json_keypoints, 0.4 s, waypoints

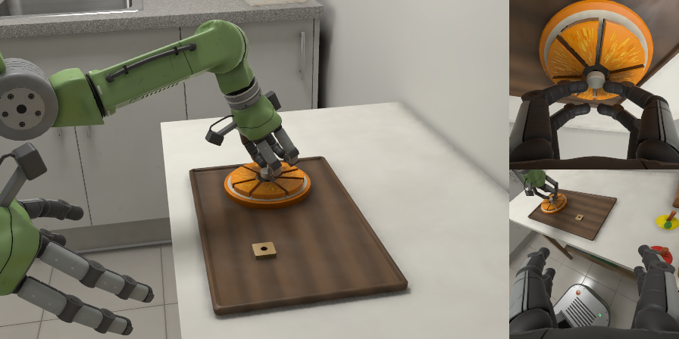R 332 -45 173, 53 57 -63, 65 -75 -13, 126, tips 18 -74 147, 18 74 147, -18 74 147, -18 -74 147. L 513 427 49, 35 19 -92, -47 88 0, 18, tips 19 19 131, 18 -16 131, -18 -13 130, -18 13 130. Camera 522 -519 518, -5 89 -45, 100 4 -2
{"right": {"points": [269.0, -113.5, 249.2, 284.8, 9.4, 183.0, 379.8, -99.9, 163.9], "thumb": [18.4, -73.8, 146.7], "index": [18.4, 73.7, 146.7], "middle": [-18.4, 73.7, 146.7], "ring": [-18.4, -73.6, 146.7]}, "left": {"points": [470.5, 404.8, 158.7, 503.4, 444.4, 48.6, 521.6, 410.5, 48.6], "thumb": [18.8, 18.7, 131.3], "index": [18.4, -15.7, 131.5], "middle": [-18.4, -12.5, 130.4], "ring": [-18.4, 12.5, 130.5]}}

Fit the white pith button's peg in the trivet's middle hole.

{"right": {"points": [268.9, -113.5, 249.3, 284.7, 9.4, 183.1, 379.7, -99.9, 163.9]}, "left": {"points": [470.1, 403.6, 149.7, 506.7, 437.0, 39.8, 518.0, 416.2, 39.7], "thumb": [18.8, 16.0, 129.8], "index": [18.4, -12.2, 129.8], "middle": [-18.4, -12.8, 130.6], "ring": [-18.4, 12.8, 130.6]}}
